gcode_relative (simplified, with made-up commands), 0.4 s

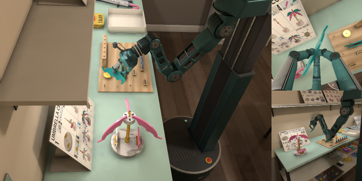R 586 -49 272, 45 -21 -87, -85 -39 -35, 2, tips 0 -14 152, 6 3 152, -6 4 150. Base. Camera 881 903 1183, -27 -64 -72, -94 32 7

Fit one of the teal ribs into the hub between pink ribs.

G91 G1 X45.9 Y100.9 Z6.5 A3.0 B7.5 C12.7 S2.7
M100 (middle) -1.0 1.0 1.0
